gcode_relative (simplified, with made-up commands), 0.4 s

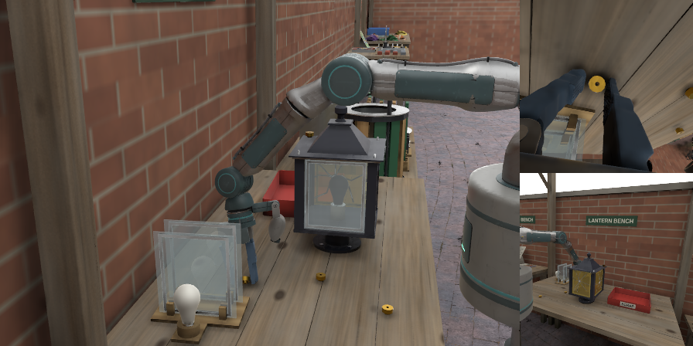R 661 70 17, -22 13 -97, -92 -35 16, 34. Base. Camera 166 1273 684, 35 -89 -29, -93 -36 -1

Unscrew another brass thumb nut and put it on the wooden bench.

G91 G1 X2.8 Y0.8 Z-0.4 A0.0 B0.0 C0.5 S27.1
